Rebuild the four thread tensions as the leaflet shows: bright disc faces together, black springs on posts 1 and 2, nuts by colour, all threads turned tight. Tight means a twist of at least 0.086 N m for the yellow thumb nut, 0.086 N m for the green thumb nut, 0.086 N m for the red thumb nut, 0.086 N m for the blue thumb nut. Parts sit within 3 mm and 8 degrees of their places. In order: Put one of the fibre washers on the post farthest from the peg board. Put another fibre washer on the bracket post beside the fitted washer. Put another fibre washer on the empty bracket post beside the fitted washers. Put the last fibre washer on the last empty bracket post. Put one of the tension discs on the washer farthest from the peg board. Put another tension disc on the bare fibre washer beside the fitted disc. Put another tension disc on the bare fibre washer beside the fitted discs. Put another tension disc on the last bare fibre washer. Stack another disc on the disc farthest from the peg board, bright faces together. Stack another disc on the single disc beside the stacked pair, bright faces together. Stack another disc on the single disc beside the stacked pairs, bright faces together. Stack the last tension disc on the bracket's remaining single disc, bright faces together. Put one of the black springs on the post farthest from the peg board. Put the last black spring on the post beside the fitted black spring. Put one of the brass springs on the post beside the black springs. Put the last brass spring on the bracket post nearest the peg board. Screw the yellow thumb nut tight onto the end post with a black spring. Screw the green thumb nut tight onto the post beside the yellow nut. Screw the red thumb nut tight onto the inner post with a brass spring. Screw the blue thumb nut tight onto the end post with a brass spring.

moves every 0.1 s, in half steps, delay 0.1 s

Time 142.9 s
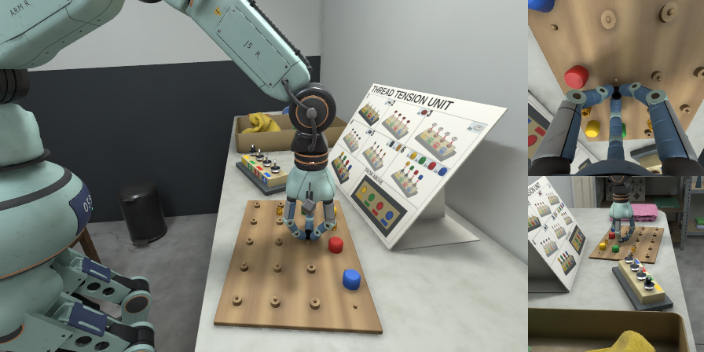C525 R519581353500600500424500565010t500488647i512507646m489506647e453462365

R495468516500506500500
R490464534500514500500
R481464564499522502500
R475462588499528502500
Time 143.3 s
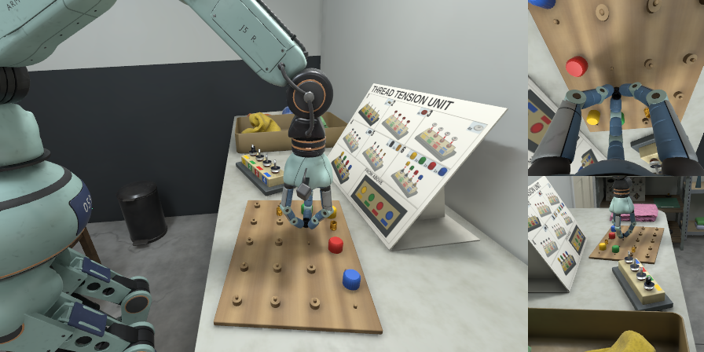C525 R518575357501600500427500569010t500488646i512507646m489506646e451457368

R471462607502530501500
R465464615502530501500
R464468617500530500500
R466468618500532500500
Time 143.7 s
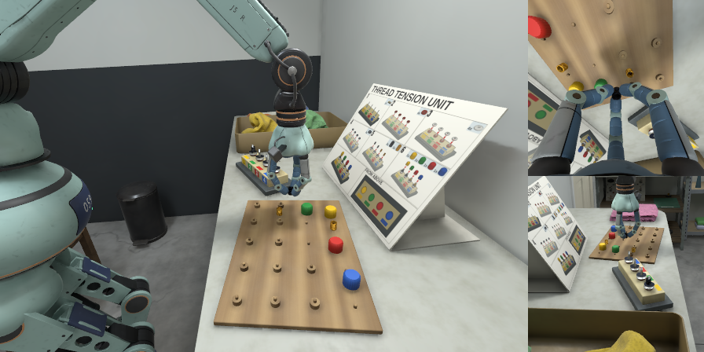C525 R511567379500600500444500583010t500488646i512507646m489506646e445447379

R468470619501532503500
R467472616501530503500
R465474620502530501500
R466476618502530501500
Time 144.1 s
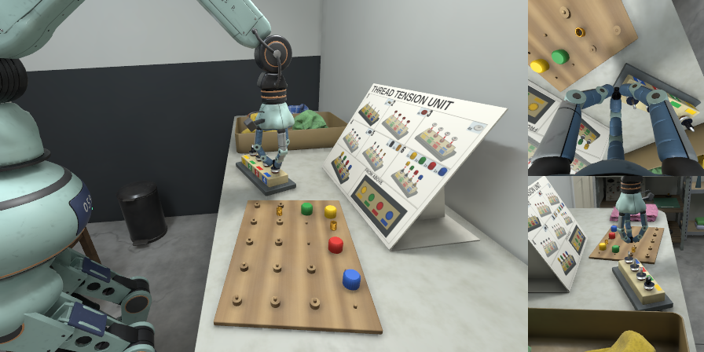C525 R503559408500600500468501595010t500488646i512507646m489506646e437440395

R466480618502530501500
R467486616502530501500
R474498594502530501500
R479508572502530501500
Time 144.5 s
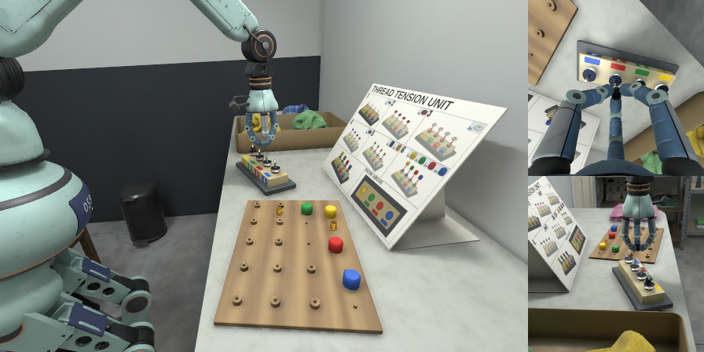C525 R496555431500600500487500599010t500488646i512507646m489506646e433439403

R487516544500526500500
R496522518500518500500
R500518504
hold
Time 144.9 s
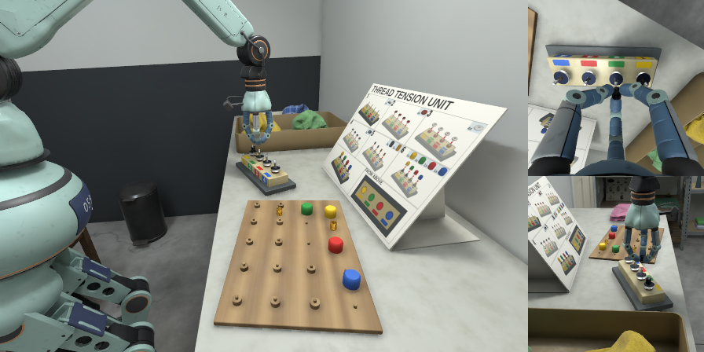C525 R493559442500600500506500600010t500488646i512507646m489506646e433442409

R500502500
hold
hold
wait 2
R499502497
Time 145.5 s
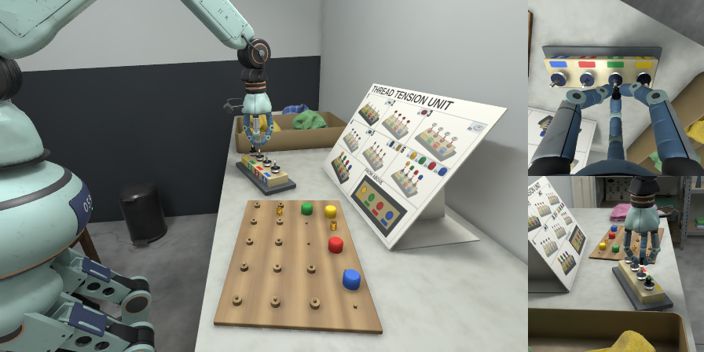C525 R493560442500600500507500600010t500488646i512507646m489506646e433443409

R499504494
R500508496
R501510498
R500512500
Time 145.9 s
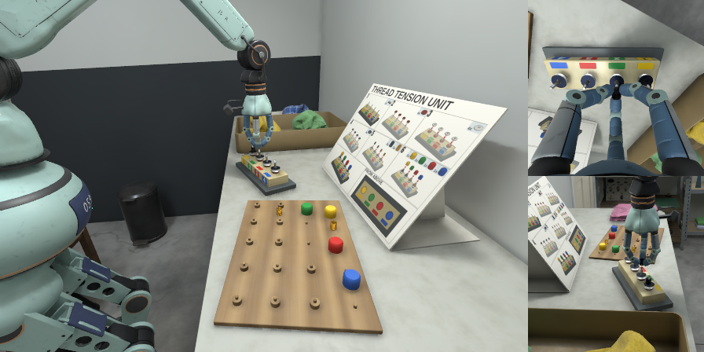C525 R493561441500600500507500600010t500488646i512507646m489506646e433443409

R502510501
R502506501
hold
R500500500
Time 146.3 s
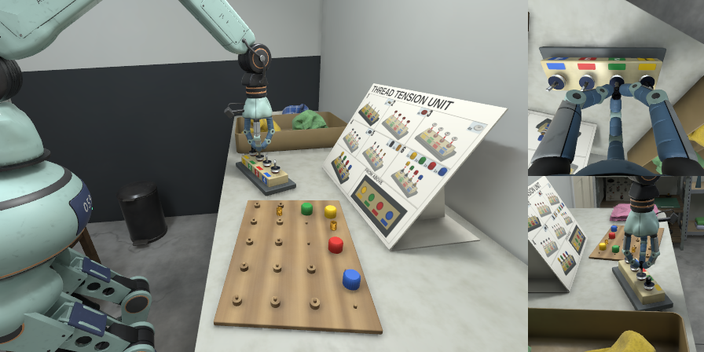C525 R493563441500600500507500600010t500488646i512507646m489506646e434444409

hold
R500502500
R500516500
R499528502
R499526502
R500514500
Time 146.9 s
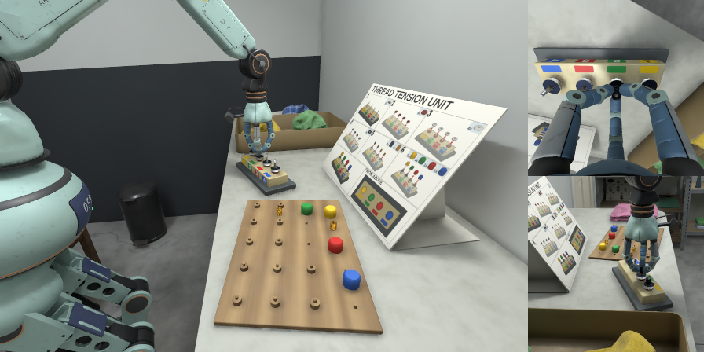C525 R493567442500600500507500600010t500488646i512507646m489506646e435446410

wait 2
R500500500
hold
Ri496498498m504499498
R500500500500502500500t500501500i499499500m501500500
Rt500499500i501500500m499500500
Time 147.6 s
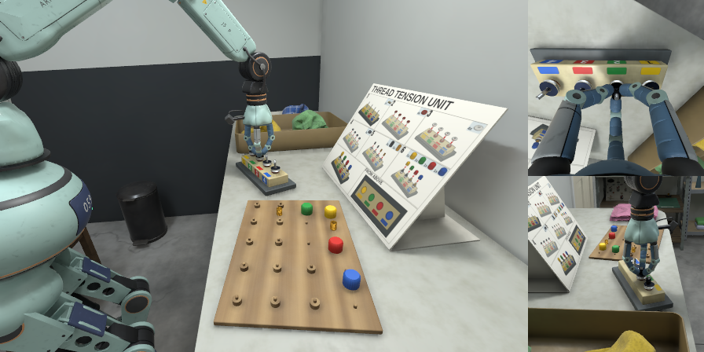C525 R493568442500600500507500600011t500488646i513507646m489507646e436447410

Rt500496500i503501500m497501500
R500498500t500495500i504502500m496502500
R500486500t500494500i505503500m495503500
R498470499i502501500
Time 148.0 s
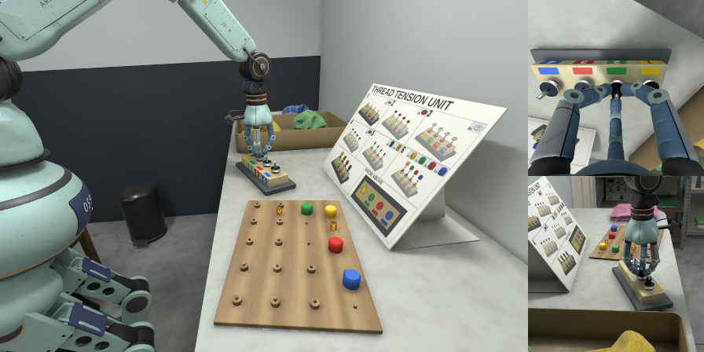C525 R493568442500600500508500600017t500484647i515508646m486507646e436447410

R500456493500504500500i501501500
R504450479500508500500
R509462449500514500500
R513482419500520500500
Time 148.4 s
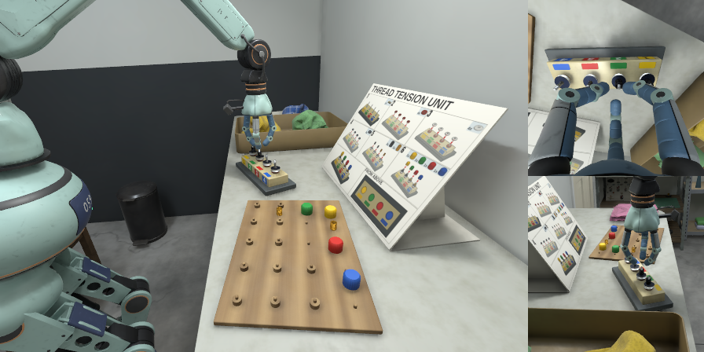C525 R494559440500600500511500599024t500480647i517510646m483510647e433442407

R519502394500520500500
R522516379500520500500
R522526375499520502500
R520532373499522502500
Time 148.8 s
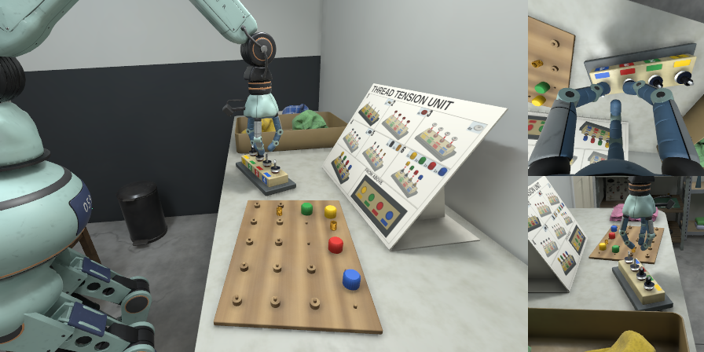C525 R498559414500600501527499596024t500480647i517510646m482510647e436438394

R521536376498522499500
R520540378498520499500
R519544391500520500500
R515546408500520500500
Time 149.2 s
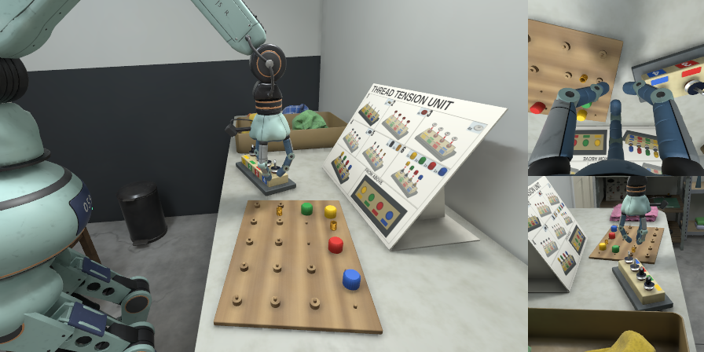C525 R502566390500600501540499591024t500480647i517510646m482510647e440441385

R511540441498516499500
R505530473498512499500
R501518491
hold
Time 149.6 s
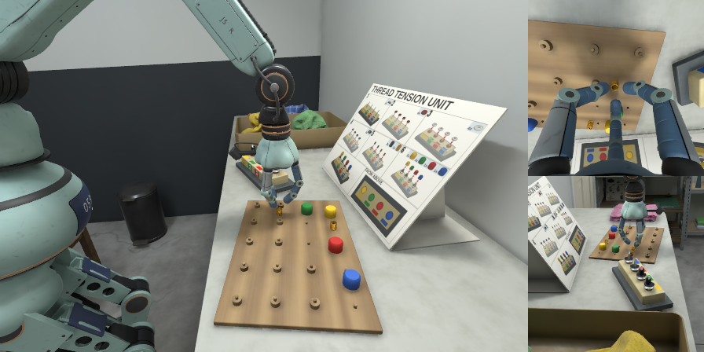C525 R505575376500600501552499586024t500480647i517510646m482510647e445447378

R499502502
hold
hold
R500500500
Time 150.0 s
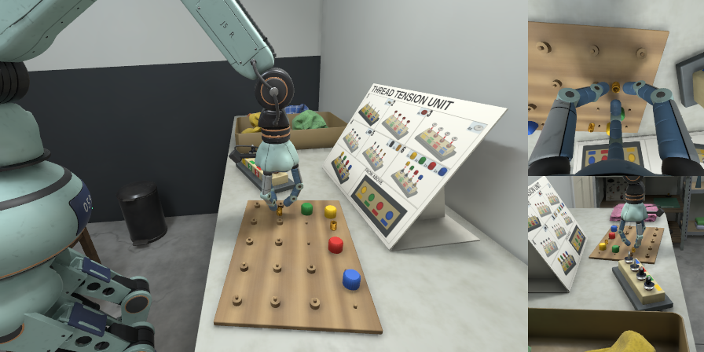C525 R504576376500600500552499585024t500480647i517510646m482510647e446448378

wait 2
R504500500
R506502501
R504508500
R502514501
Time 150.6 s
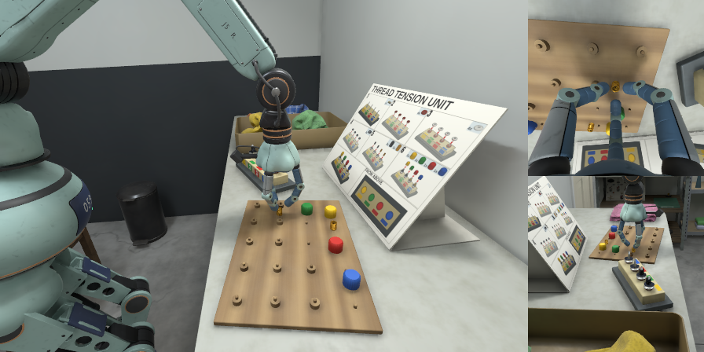C525 R505576376500600500552500585024t500480647i517510646m482510647e446449378

R502520501
R500522500
R500516500
R500508500
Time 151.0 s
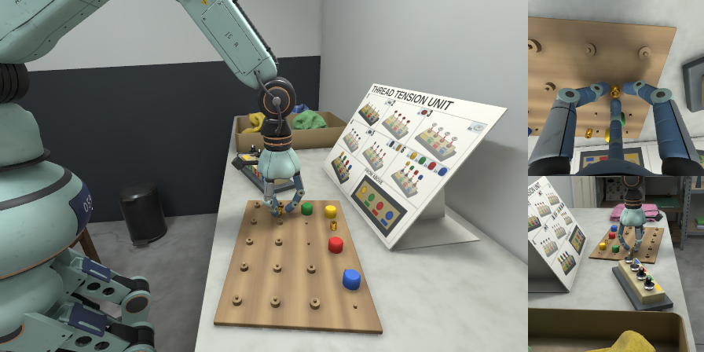C525 R505580376500600500552500585024t500480647i517510646m482510647e448451378

hold
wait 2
Rt500505500i496498500m505498500
hold
Rt500505500i496498500m505498500
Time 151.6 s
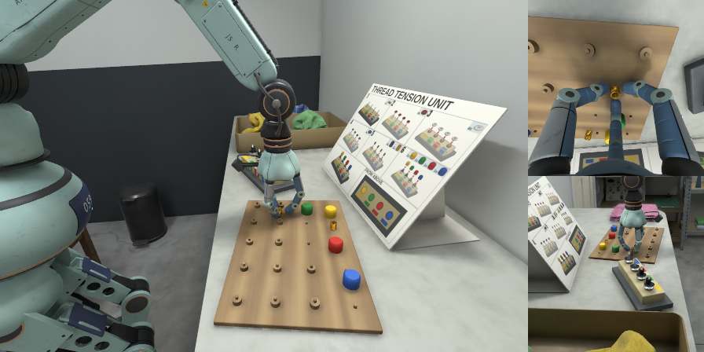C525 R505581376500600500552499585023t500481647i517510646m483509647e448452378

Rt500505500i496498500m505497500
Rt500505500i496498500m504497500
Rt500503500i496497500m505497500
Rt500503498i497498498m504497497
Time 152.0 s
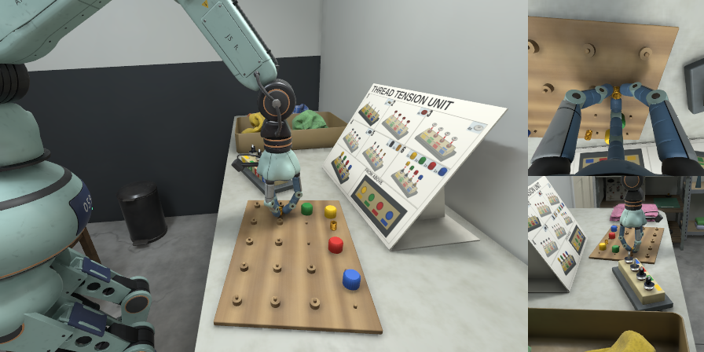C525 R505581376500600500552499585012t500487647i513508647m488507647e448452378

Rt500505497i494496496m506496496
R500494500
R500480500i495497497
R499464509500498500500
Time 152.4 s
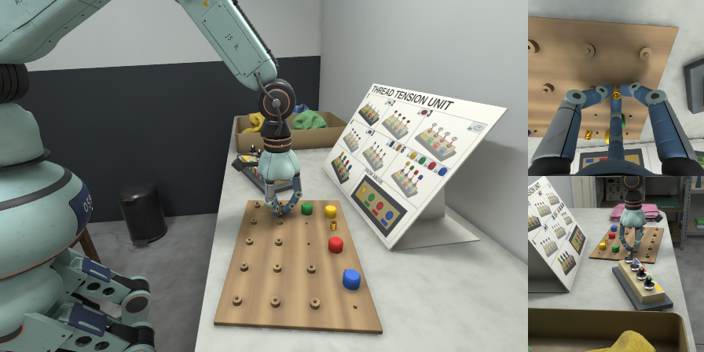C525 R505580376500600500552500585010t500487647i512507646m489506647e448452378

R498450525499492502500
R493446552499486502500
R490448584500480500500
R487450607500476500500
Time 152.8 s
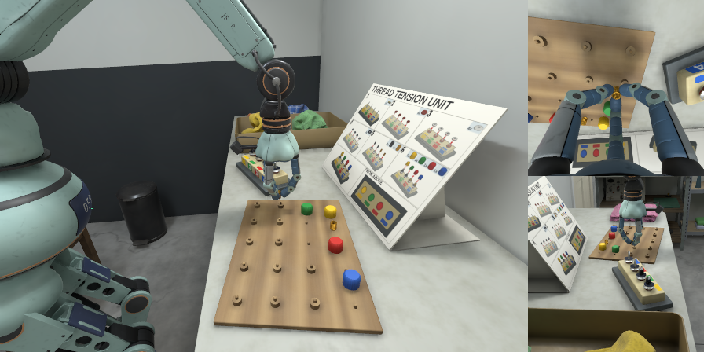C525 R505570382500600500547500588011t500487647i512507646m489506647e444445381

R488454617500476500500
R488462620500476500500
R486468621499476502500
R487476610502476501500
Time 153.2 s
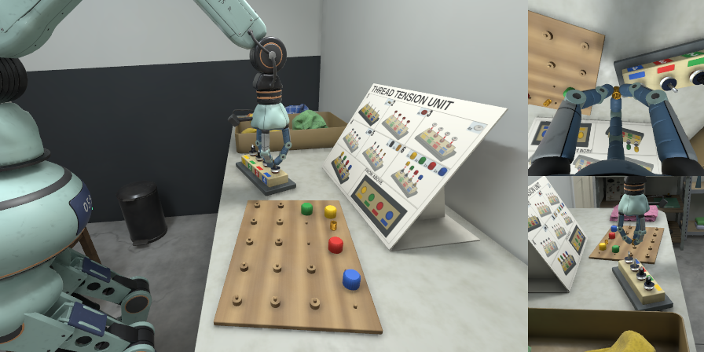C525 R502560407500600499530500595011t500487647i512507646m489506647e438440393

R490488595502474501500
R492502566502478501500
R496514533502484501500
R500516512500490500500
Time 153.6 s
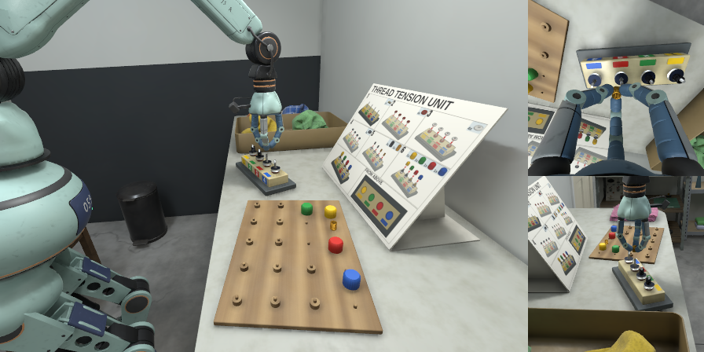C525 R499557428500600499512501599011t500487647i512507646m489506647e435441402

R501510503501496498500
hold
hold
hold
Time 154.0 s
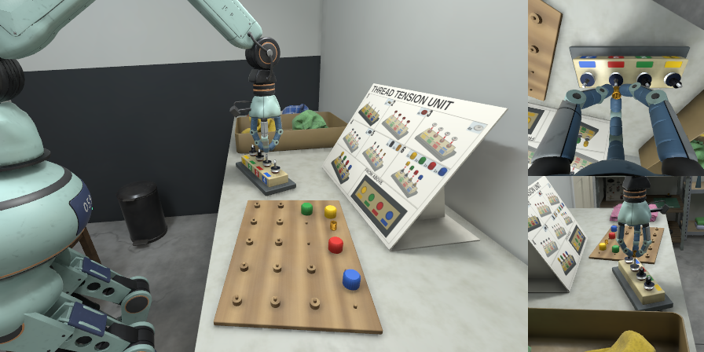C525 R499560429500600500508500600011t500487647i512507646m489506647e436443403

hold
hold
Ri496496498m505498497
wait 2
R498502499
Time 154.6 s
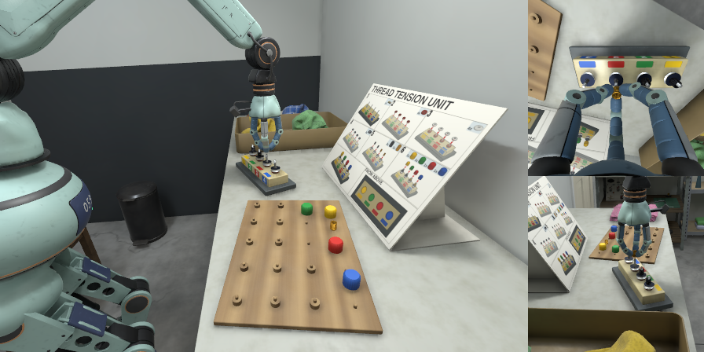C525 R499560429500600500508500600011t500487647i513507646m489507646e436443403

R498504499
R498506499
R498508499
R500510500
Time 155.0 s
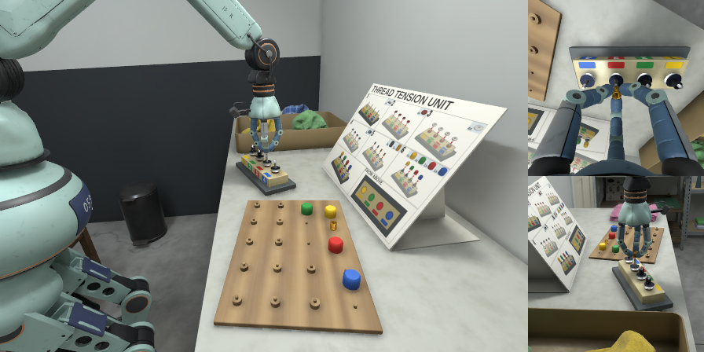C525 R499561429500600500508500600011t500487647i513507646m489507646e436443403

R503510499
R503508502
R502502501
hold
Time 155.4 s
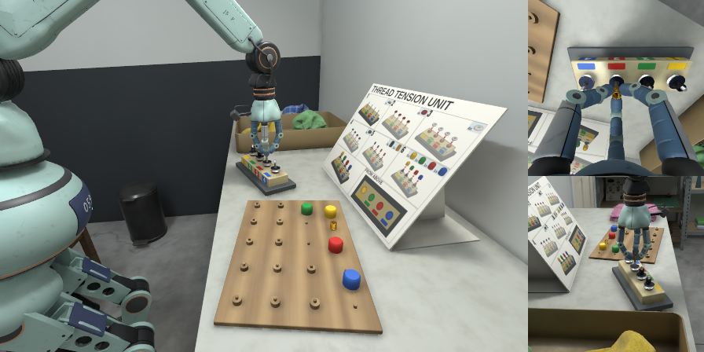C525 R499563429500600500508500600011t500487647i513507646m489507646e437444403

hold
R500516500i494497497m504496498
R500530500
R500524500
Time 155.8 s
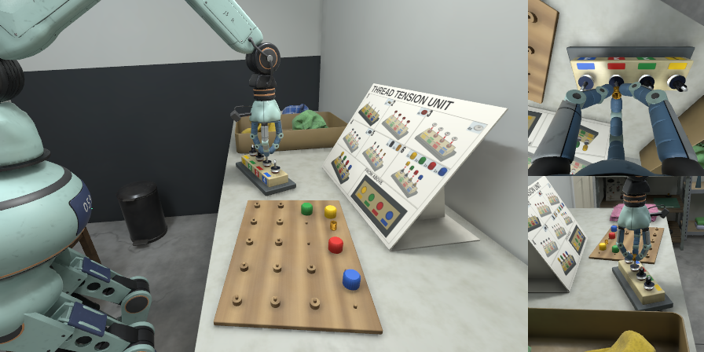C525 R499564429500600500508500600011t500487647i513507646m489507646e438445403

R498514499
hold
hold
hold
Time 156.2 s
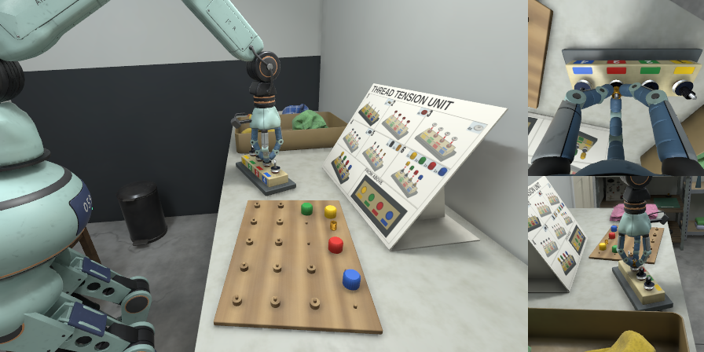C525 R499567429500600500508500600011t500487647i512507646m489506647e439447404

Rt500502499i498498499m503499499
Rt500499500i499500500m501500500
Rt500498500i502501500m498501500
R500498500t500496500i504502500m496502500
R500488500t500494500i506503500m494503500
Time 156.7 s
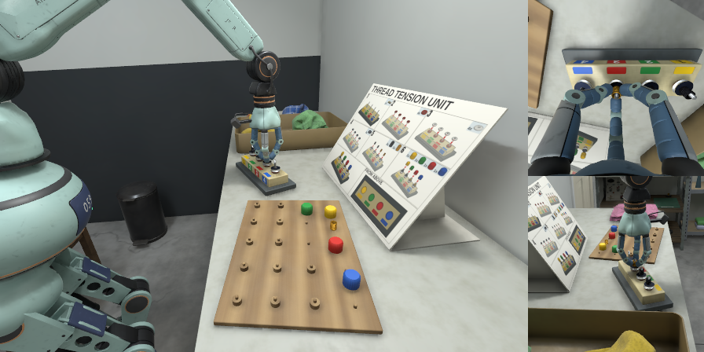C525 R499567429500600500508500600014t500485647i513508646m487507647e439447404

R501474498i504502500
R504464493i502501500m497502500
R509462482500502500500
R522472457500504500500
